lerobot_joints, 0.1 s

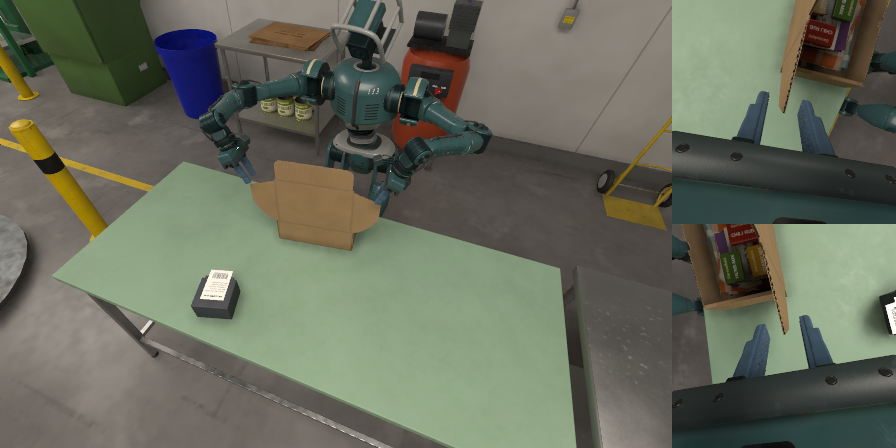R joints 97 34 -84 52 112 -95 -78, 594 -225 1125, -4 41 -91, 99 16 3, 35. L joints 95 51 -81 88 108 -85 -43, 522 216 1122, 9 -40 -91, -99 -17 -2, 34. Torso joints 447. Base. Camera 1322 353 1857, -64 -23 -74, -36 93 2
{"right_j1.pos": 96.9, "right_j2.pos": 33.8, "right_j3.pos": -84.0, "right_j4.pos": 52.1, "right_j5.pos": 112.5, "right_j6.pos": -95.0, "right_j7.pos": -78.0, "right_grip.pos": 32, "left_j1.pos": 95.1, "left_j2.pos": 51.3, "left_j3.pos": -81.0, "left_j4.pos": 87.7, "left_j5.pos": 108.1, "left_j6.pos": -84.6, "left_j7.pos": -42.7, "left_grip.pos": 31, "t1.pos": 446.5, "forward.pos": 0.0, "left.pos": 0.0, "turn_left.pos": 0.0}

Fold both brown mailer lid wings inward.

{"right_j1.pos": 95.3, "right_j2.pos": 34.5, "right_j3.pos": -84.0, "right_j4.pos": 54.5, "right_j5.pos": 112.2, "right_j6.pos": -93.5, "right_j7.pos": -76.9, "right_grip.pos": 24, "left_j1.pos": 94.6, "left_j2.pos": 52.0, "left_j3.pos": -83.0, "left_j4.pos": 90.6, "left_j5.pos": 107.1, "left_j6.pos": -81.2, "left_j7.pos": -39.4, "left_grip.pos": 24, "t1.pos": 446.2, "forward.pos": -0.3, "left.pos": 0.1, "turn_left.pos": 0.0}
